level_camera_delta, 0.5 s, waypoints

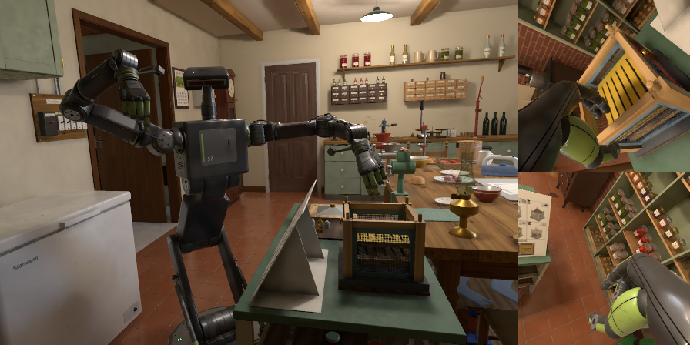R -335 27 1013, 0 100 0, 52 0 -86, 22, tips 15 21 124, 15 72 125, 6 43 74, -10 40 66, -21 39 60. L 369 280 1127, 31 95 -8, 20 2 98, 44, tips 15 -17 124, 24 -76 125, 7 -76 125, -10 -40 66, -22 -40 60. Base. Camera 514, -1 17 99, 100 4 0

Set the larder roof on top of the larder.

R501499501500500500499t500500500i500500500m500500500r500500500l500500500 L490543684502459513501t500501500i500500500m500500500r500500500l500500500 B500500500
